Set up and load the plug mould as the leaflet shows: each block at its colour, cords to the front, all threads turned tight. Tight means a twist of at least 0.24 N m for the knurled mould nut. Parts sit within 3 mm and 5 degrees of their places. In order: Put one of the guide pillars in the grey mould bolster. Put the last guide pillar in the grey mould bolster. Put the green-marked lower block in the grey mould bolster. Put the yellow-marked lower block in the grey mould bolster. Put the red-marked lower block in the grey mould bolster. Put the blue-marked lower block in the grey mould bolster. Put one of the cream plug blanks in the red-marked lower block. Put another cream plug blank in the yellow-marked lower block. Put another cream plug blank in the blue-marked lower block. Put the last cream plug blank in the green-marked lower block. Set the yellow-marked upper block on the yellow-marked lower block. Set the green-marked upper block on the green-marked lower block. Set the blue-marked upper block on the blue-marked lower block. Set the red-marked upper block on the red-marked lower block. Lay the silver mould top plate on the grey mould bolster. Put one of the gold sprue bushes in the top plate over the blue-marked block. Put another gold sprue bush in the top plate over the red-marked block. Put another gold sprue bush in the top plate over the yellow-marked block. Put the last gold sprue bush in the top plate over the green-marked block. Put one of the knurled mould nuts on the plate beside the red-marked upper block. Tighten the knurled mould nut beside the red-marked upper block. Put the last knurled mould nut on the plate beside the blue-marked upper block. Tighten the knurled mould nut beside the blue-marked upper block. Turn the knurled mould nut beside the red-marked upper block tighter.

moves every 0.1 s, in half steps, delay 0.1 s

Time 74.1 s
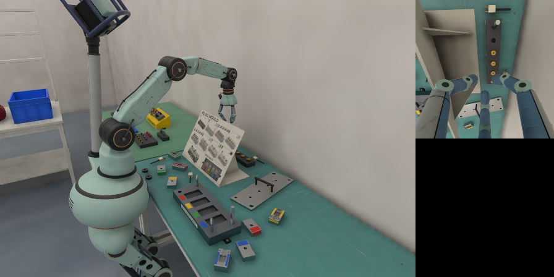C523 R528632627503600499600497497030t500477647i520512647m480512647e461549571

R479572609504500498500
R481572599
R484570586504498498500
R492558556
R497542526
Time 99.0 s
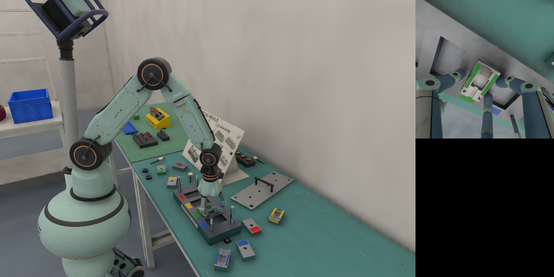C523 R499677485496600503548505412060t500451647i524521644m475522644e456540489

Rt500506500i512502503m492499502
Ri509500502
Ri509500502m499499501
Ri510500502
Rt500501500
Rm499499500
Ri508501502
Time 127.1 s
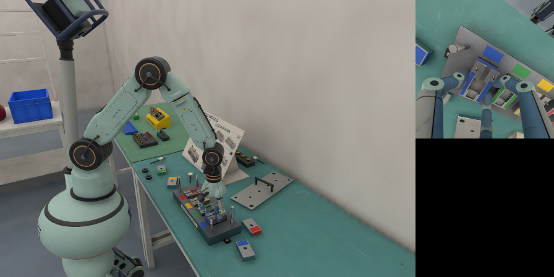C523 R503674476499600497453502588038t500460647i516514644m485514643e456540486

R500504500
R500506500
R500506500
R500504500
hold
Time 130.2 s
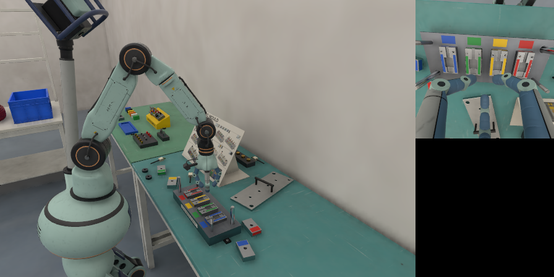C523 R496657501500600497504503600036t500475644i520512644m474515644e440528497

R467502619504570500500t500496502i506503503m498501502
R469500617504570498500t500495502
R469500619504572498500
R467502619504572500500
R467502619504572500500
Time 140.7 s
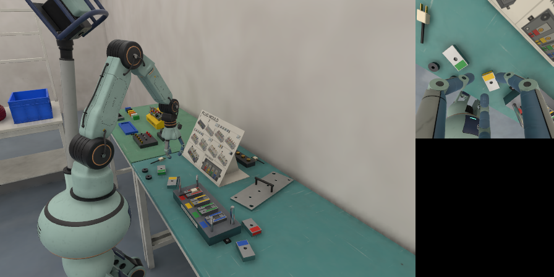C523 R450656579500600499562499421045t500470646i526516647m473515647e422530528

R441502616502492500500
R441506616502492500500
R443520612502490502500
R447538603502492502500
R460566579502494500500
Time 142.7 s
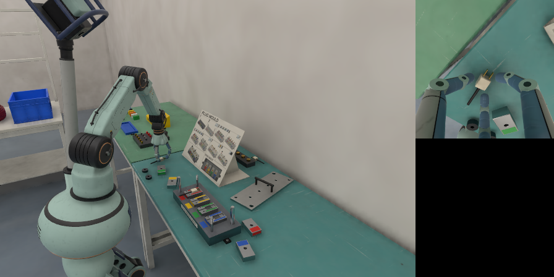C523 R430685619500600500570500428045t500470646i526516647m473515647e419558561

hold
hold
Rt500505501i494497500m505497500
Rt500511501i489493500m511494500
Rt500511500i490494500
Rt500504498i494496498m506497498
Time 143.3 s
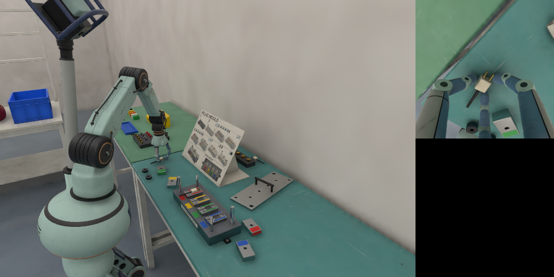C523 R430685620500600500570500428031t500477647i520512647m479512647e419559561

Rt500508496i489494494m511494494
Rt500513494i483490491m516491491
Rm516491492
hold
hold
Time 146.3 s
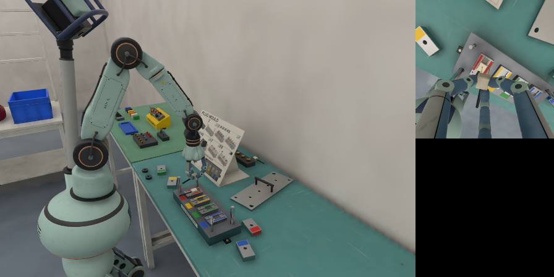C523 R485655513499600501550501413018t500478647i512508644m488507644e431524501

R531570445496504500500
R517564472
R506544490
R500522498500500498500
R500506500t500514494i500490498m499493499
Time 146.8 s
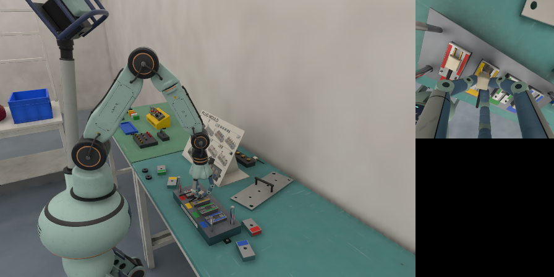C523 R490670503499600500548500412018t500478647i512508644m488507644e445532498

Rt500512495i502493499m498495500
hold
Rt500513494
Rt500515493i499492498m500494499
hold
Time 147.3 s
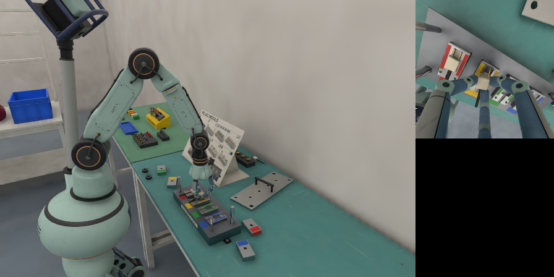C523 R491670503499600500548500412020t500478646i514509645m486508645e446533498

hold
R498502498500514502500t500512494
R496504496498538504500
R494506494496552506500
R496506496498536506500t500514494i496490497m502493498
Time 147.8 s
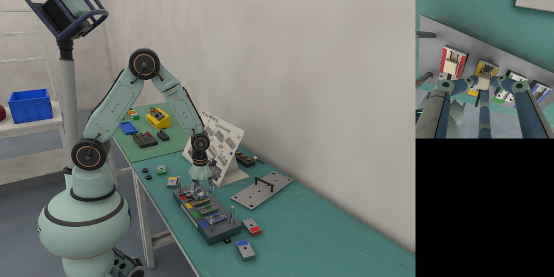C523 R490671502497600499530500405020t500479646i514509645m486508645e447533498

R498508498t500515493i495489495m503492496
R500508500500502500500t500512495i498492497m500494498
R500508500t500511495
R500508500
R500508500t500512495
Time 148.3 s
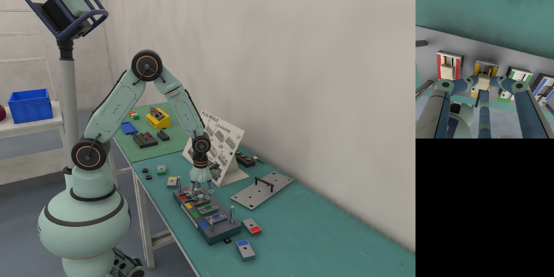C523 R489673502495600499519500402020t500479646i514509645m486507644e448535498

R500508500t500514494i497491497
R500500500t500513495i496490497m502493498
Ri495489496m503492498
Rt500514494
hold
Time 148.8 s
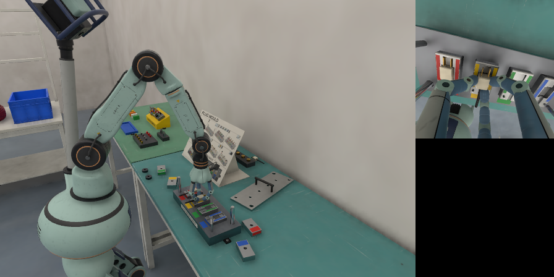C523 R490673502495600499520500402019t500479646i514509645m486507645e449535499

Ri496489496m502492497
hold
Rt500513495i495493497m503495498
Rt500506498i498496499m501497499
Rt500499500i501500500m499500500
Rt500497500i502501500m498501500
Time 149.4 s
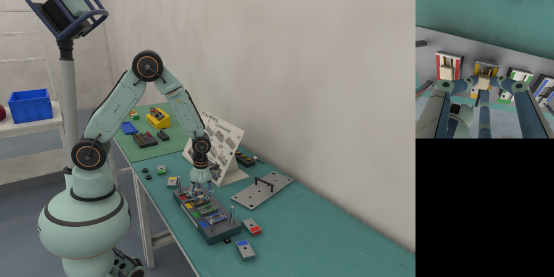C523 R490673502495600499520500402020t500479646i514509645m486508645e449535499

Rt500495500i504502500m496502500
Rm496502500
Ri503501500
Rt500498500i503501500
hold
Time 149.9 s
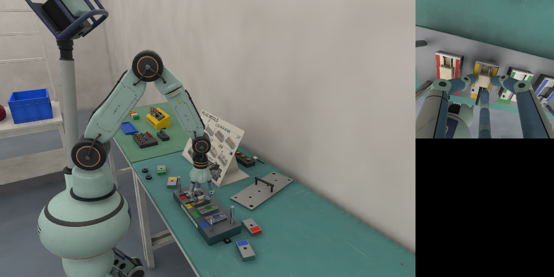C523 R489673502495600499520500402030t500473646i518511645m482510645e449535499

Rt500498500
hold
Rt500501500
Rt500503500
hold
R500490500
R500476500
R498462504i502501501m497502501
R496456512t500499500i503501501m496503501
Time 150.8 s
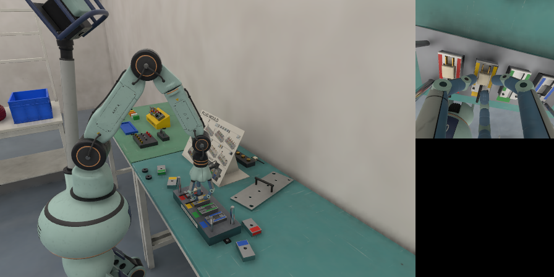C523 R490671502495600499520500402029t500475646i519512645m482510645e447534498

R493454538i503501501
R488454570
R483456595
R479460607
R479468603
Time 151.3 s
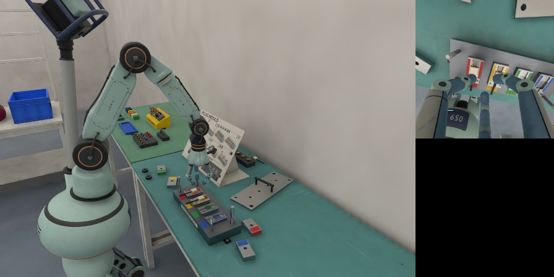C523 R487658516496600499520500402035t500474646i522513646m478513646e437528502

R483478593
R488494566
R493512536
R496516514
hold
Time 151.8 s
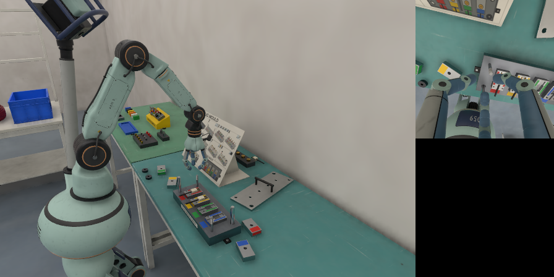C523 R482654537495600499520499402035t500474646i522513646m478513646e434528509

hold
hold
B502502500
B506508500
B512515500
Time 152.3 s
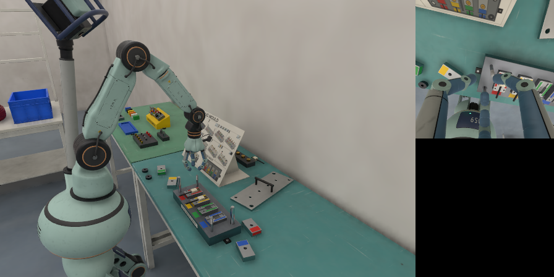C523 R482655537495600499520500402035t500474646i522513646m478513646e434528510

B517521500
B522526500
R502502502 B525530500
B527533500
B528533500
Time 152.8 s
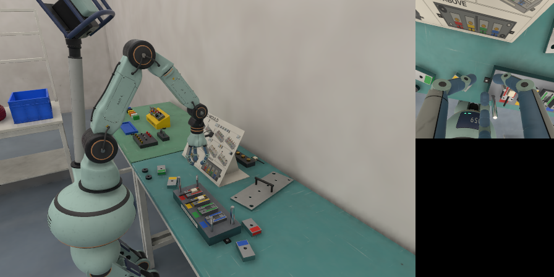C523 R485655552495600499520500402035t500474646i522513646m478513646e437528525

B528533500
B526531500
B523528500
B519523500
B515518500
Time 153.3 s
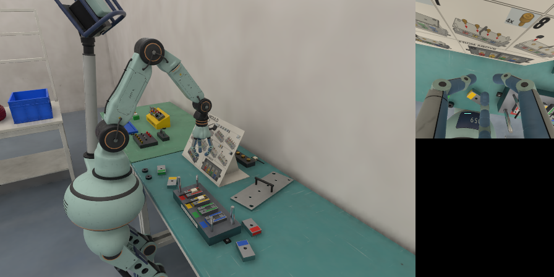C523 R490656575495600499520500402035t500474646i522513646m478513646e442528547

B509512500
hold
hold
hold
hold
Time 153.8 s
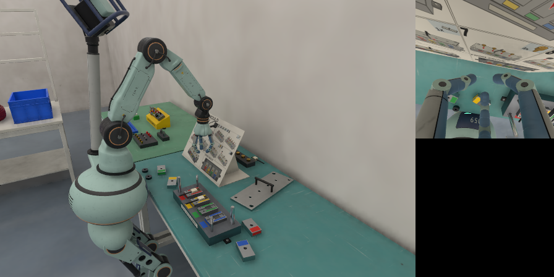C523 R491656582495600499520500402035t500474646i522513646m478513646e443528554

hold
hold
hold
R500484500
R502466504
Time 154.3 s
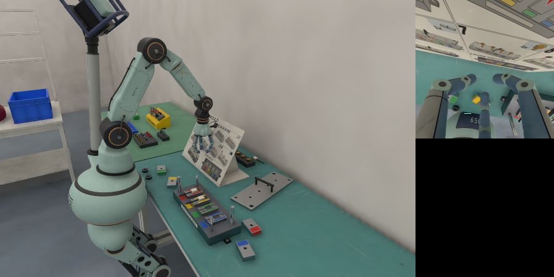C523 R491655582495600499520500402035t500474646i522513646m478513646e443528554

R511446522
R521432543500498500500
R530424563500498500500
R538418579502498500500
R540414583502498500500
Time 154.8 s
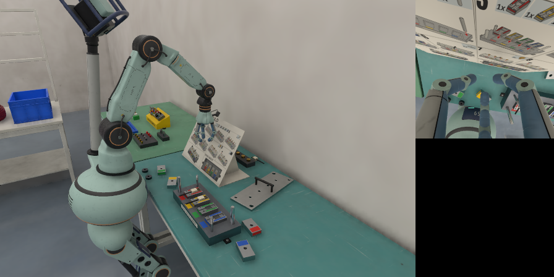C523 R495640591496600499521500402035t500474646i522513646m478513646e439526554

R540416583502498500500
R538422579502498500500
R536432577502498500500
R538460583502496498500
R543488591
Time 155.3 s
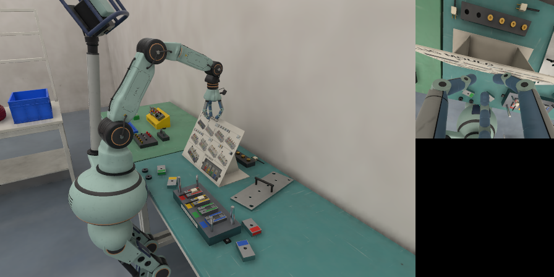C523 R506618613496600500523501403035t500474646i522513646m478513646e443530561

R545502597502498500500
R543510597502496500500
R532534583504492498500
R522560569506488496500
R516584568508484494500
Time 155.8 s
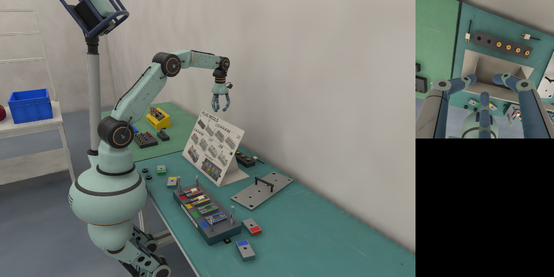C523 R516619637497600501527502404035t500474646i522513646m478513646e455547578

R512600570508484494500
R504608566508486494500
R494616560506486496500
R488616556506488496500
R488616556506490496500
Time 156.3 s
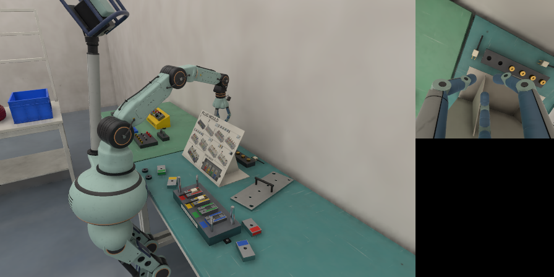C523 R518645655500600506541506409035t500474646i522513646m478513646e460564589

R489610552506490496500
R491604544504490496500
R495576526
R498552508
R500524500
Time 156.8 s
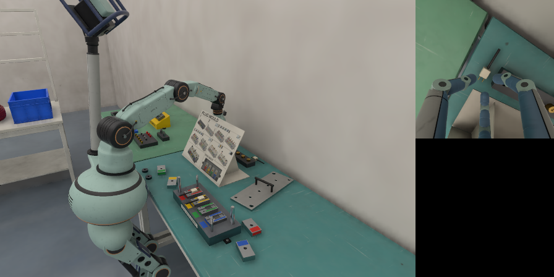C523 R515672668502600509548507413035t500474646i522513646m478513646e461582598

hold
R500502500502500500500
hold
hold
hold
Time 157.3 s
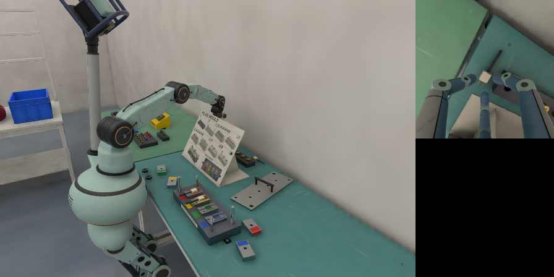C523 R515675668502599510548508413035t500474646i522513646m478513646e461583598

R502506500500494498500
R502516498500490498500
R502532498500488500500
R502544500500488500500
R500540500
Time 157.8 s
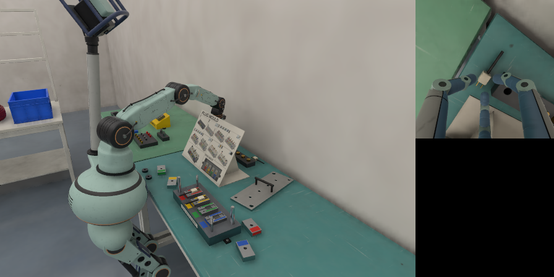C523 R516679667503599510553507416035t500474646i522513646m478513646e462585599

R500526500
R500512500
hold
hold
R500500500t500504500i496498500m503498500
hold
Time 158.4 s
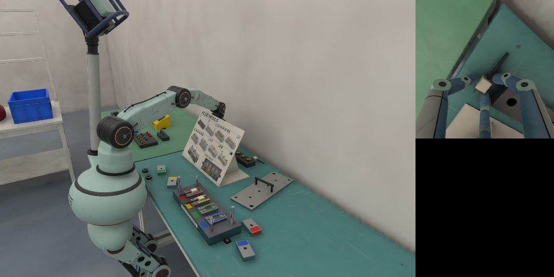C523 R516685667502599510556507417035t500474646i522513646m478513646e462589599

hold
Rt500504500i496498500m503498500
Rm503498500
Rt500501500i499500500m501500500
Rt500503498i494497497m505497497
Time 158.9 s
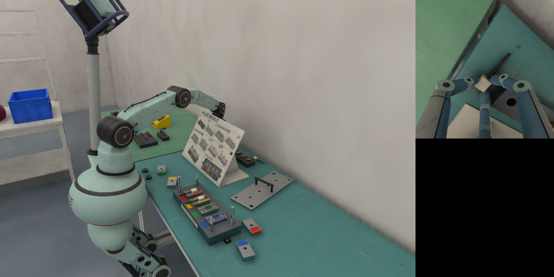C523 R516685667502599510556507417027t500479646i518511647m481511647e463589599

Rt500508496i488493494m511493494
Rt500512494i484490491m516491491
Ri488491493m513492494
Rt500513495m509492496
Ri492490495m505491497
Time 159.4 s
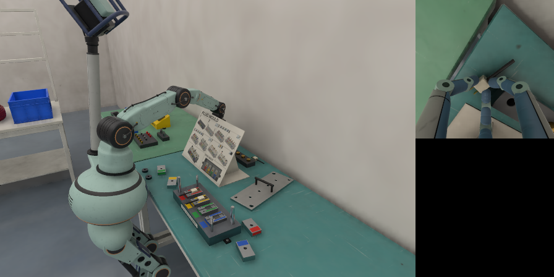C523 R516685667502599510556507417018t500479646i512510644m489510643e463589599

hold
R500498500t500513494m504490496
R500484500i493489494
R500464500
R502442496500498500500m504490496
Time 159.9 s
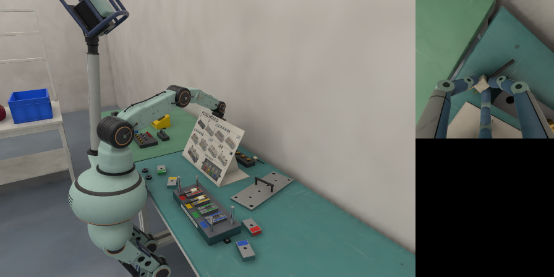C523 R516683667502599510556507417018t500479646i512509645m488509644e462588599

R504428486498494500500
R509410466498486498500i494489495m503489497
R515396448498478498500
R516388436498474498500
R518392431496472498500i496489496m502490497
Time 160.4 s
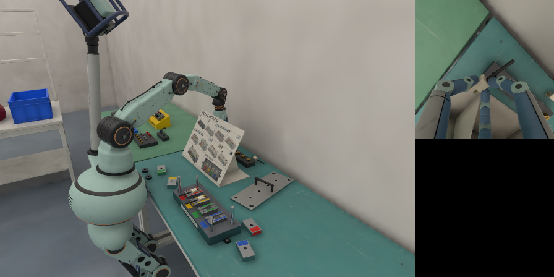C523 R518659659503599510566506425018t500479646i512509645m488509644e461571593

R520388431496470498500
R518390431496470500500
R516390426496468500500
R512398418496468498500i497489496m501489497
R503414404496462498500
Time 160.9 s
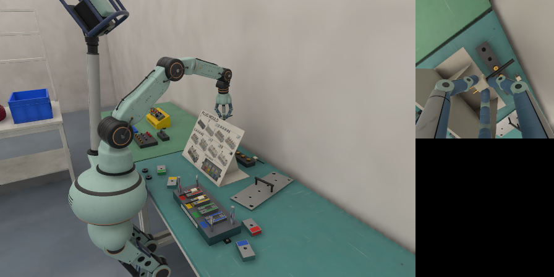C523 R523629639502600509585503447018t500478646i512508645m488509644e458551579

R495432392494458498500
R487452380494454498500
R479468375494452498500
R474482371494446498500
R472496371494442498500
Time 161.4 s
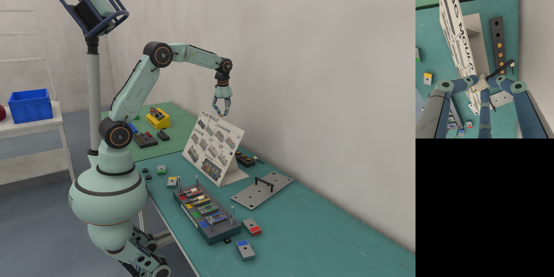C523 R520614608502600506599498487018t500478646i512508645m487508644e448533561

R472514373494436498500
R475532375492428498500
R475546379492424500500
R475554379492422500500
R475556381492420500500t500515493m500490497
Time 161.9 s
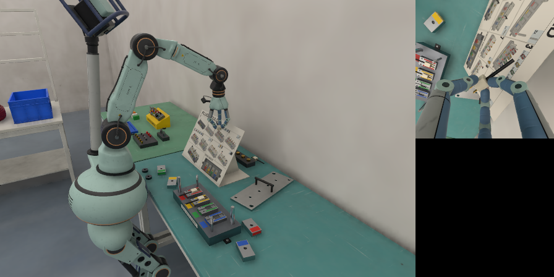C523 R512623570502600503583497556018t500478646i512508645m487508644e436523545

R475556381492420500500
R475556383492422500500
R475556383492420500500
R475554383494420502500
R475556381494420502500
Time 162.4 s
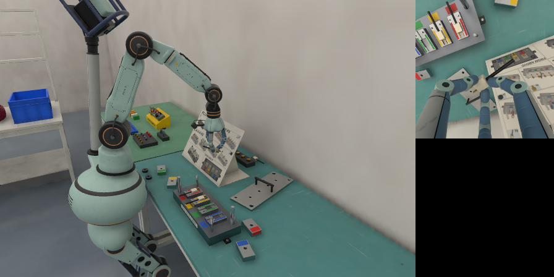C523 R506637541501600499529500596018t500478646i512508645m487508644e435522539

R477556383492422502500
R475556383492422502500
R475556383492422504500
R475556383492422504500
R479556395494430504500
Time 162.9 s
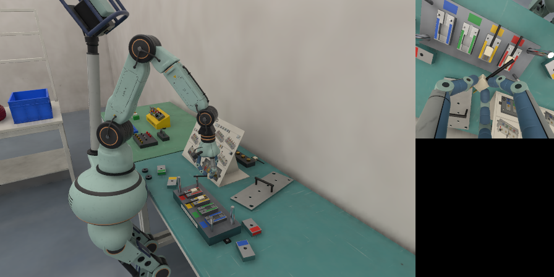C523 R499652509501600496456504590018t500478646i512508645m487508644e442524530

R482556412494442504500
R488550444494462502500
R495538474496482500500
R498522490498492500500
hold
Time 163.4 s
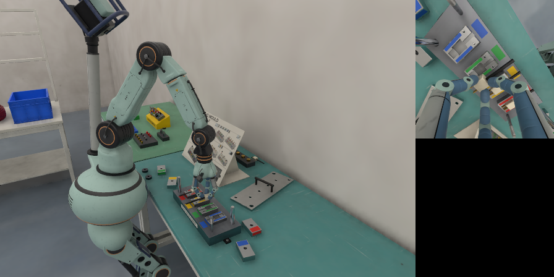C523 R496664492501600493426505567018t500478646i512508645m487508644e451530521

hold
hold
B500498500
B500492500
B500483500
B499476500
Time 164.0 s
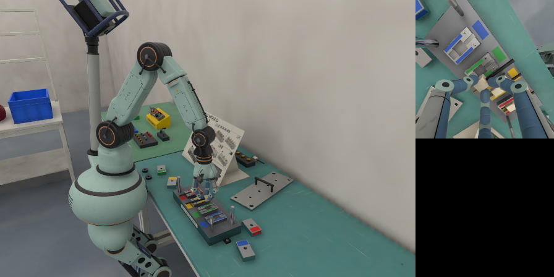C523 R496665491501600493425506566018t500478646i512508645m487508644e452530519

B499472500
B500471500
B500472500
B500477501
B500484501
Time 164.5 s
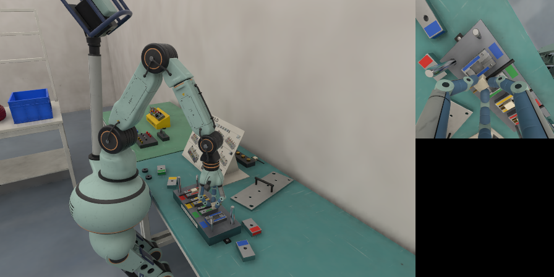C523 R503665478501600493425505566018t500478646i512508645m487508644e459530506

B500492500
hold
hold
hold
hold
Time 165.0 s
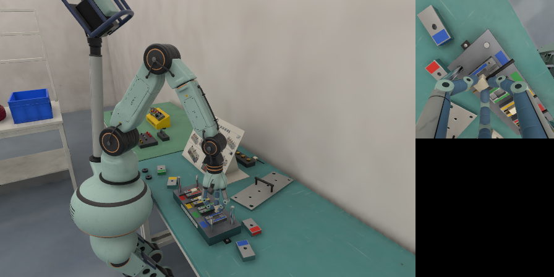C523 R505665474501600493425505566018t500478646i512508645m487508644e461530502

hold
R500506500
R498514500
R498524500
R498526502
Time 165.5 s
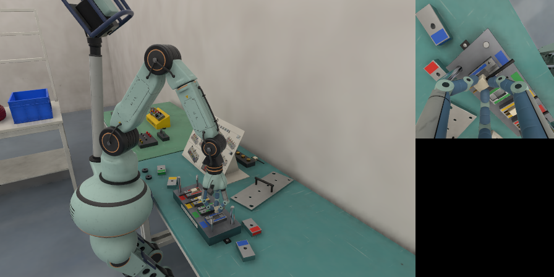C523 R505666474501600493425505566018t500478646i512508645m487508644e462531502

R498518502
hold
hold
hold
hold
R498500498504502500500
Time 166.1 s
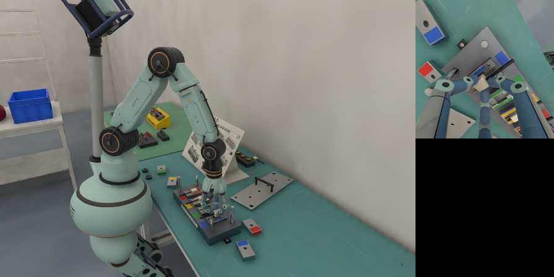C523 R505670474501600493425505566018t500478646i512508645m487508644e465533501

R498502494510502498500
R500504494510502498500
R500506498
R500508500
R500508500
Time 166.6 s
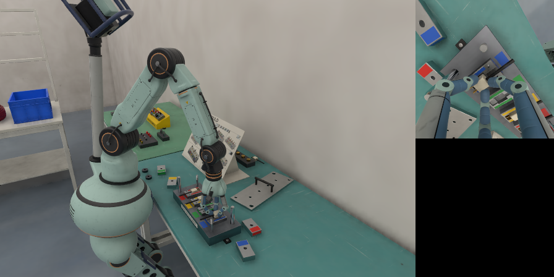C523 R505671474502600498426502568018t500478646i512508645m487508644e465534498

R500508500
R500510500
hold
R500502500
hold
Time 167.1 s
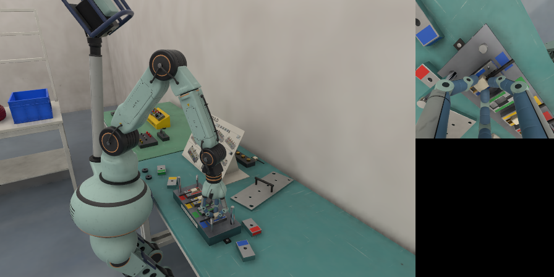C523 R505673474502600498426502568018t500478646i512508645m487508644e466535498

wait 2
Rt500512494i498492497m501493498
Rt500504498i500497499m500497499
Rt500499500i501501500m499500500
Rt500497500i503502500m497502500
Rt500496500i504502500m496502500
hold
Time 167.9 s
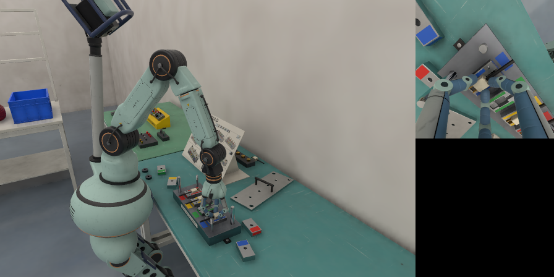C523 R505673474502600498426502568022t500476646i513509645m486509644e466535498

Rt500499500i506503501m496502501
Ri506503501m495502501
Rm495502501
Ri505503501m497501501
Ri504503501
